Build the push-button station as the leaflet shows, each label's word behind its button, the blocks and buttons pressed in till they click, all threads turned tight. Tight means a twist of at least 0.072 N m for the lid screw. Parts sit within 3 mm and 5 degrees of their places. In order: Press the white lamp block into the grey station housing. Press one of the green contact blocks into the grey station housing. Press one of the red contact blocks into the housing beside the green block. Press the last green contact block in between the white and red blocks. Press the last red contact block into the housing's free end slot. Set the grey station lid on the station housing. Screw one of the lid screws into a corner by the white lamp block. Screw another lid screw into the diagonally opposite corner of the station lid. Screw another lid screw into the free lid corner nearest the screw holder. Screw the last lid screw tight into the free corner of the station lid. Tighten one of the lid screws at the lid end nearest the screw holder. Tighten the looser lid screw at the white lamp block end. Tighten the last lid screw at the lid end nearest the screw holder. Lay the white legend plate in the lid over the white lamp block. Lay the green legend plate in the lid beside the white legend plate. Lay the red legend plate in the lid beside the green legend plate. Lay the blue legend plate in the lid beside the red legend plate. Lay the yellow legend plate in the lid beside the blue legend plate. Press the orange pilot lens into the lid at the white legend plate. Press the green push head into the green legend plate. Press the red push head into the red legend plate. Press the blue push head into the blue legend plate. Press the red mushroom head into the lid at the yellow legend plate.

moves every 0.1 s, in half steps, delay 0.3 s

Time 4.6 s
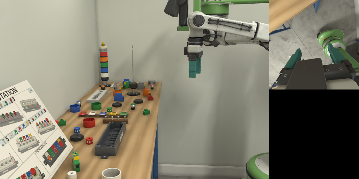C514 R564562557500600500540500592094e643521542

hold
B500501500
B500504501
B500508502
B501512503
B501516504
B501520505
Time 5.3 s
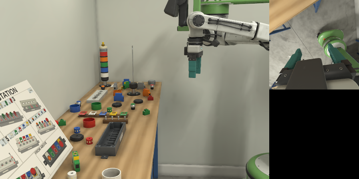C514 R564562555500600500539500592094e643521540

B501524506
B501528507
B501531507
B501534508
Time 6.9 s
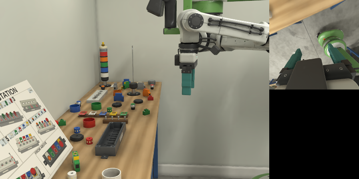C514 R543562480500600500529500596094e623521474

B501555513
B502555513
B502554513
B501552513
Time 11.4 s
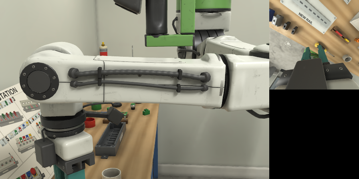C514 R465578354500600500430500572029e547524350

R393534476498458502500e396540518
R395532476498462502500e397544528
R406536478500470502500e403538532
R416534480500478502500e413524536
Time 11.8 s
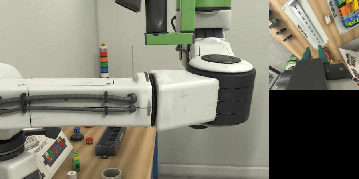C514 R439587348501600500408501540029e524529353

R434536481498486502500e427518532
R450534487e443512527
R468528491e462514521
R484522496e480508510
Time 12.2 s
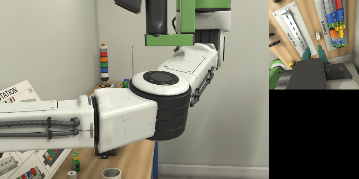C514 R422594345500600500403500526029e505535360

R494514498e492506504
hold
R500498500500500500500
R502500500
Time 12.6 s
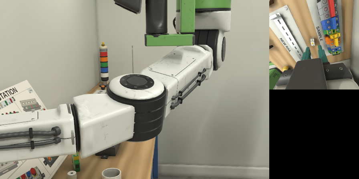C514 R419598344500600500403500526029e499537364

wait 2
R504514498500502500500
R506528498500504500500
R508536498500504500500
R508534498500504500500
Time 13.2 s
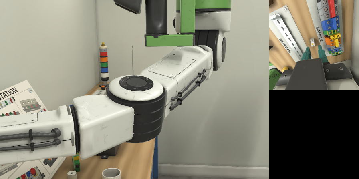C514 R419599344500600500404500526029e499538364

R506536498
R502536498
R500530500
R500524502
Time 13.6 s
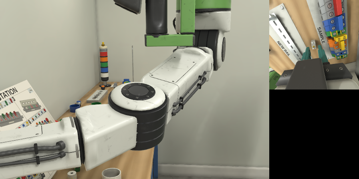C514 R420608343500600500404500529029e500542364

R500516500
R500510500
hold
hold
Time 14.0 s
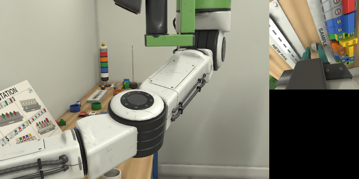C514 R421613343500600500404500529029e500545365

R500498500500500500471
hold
hold
hold
hold
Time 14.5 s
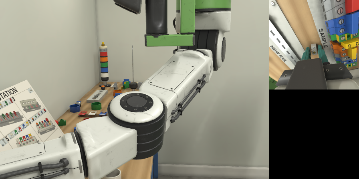C514 R420614343500600500404500529029e499545365

hold
hold
hold
R500480500
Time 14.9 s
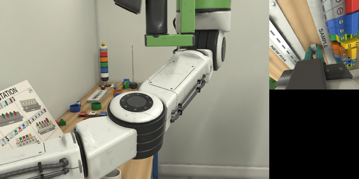C514 R420614343500600500404500529015e499545365

R500458502
R502436504500502500500
R506426512500504500500e516460482
R517432544500510500500
R528446579500518500500
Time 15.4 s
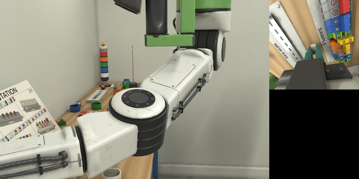C514 R421604344500600500405500530015e500542364

R534462599502524500500
R536474607502528500500
R536482609502530498500e526504491
R538486611502532498500e518500494
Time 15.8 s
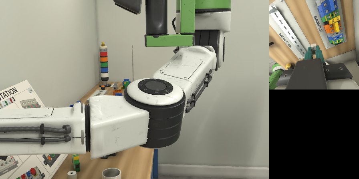C514 R426594358499600499409500541015e509538359

R538492611502534500500e510506498
R536494611500536500500e500510502
R536494611500538498500e492508504
R538496611502538498500e482506508
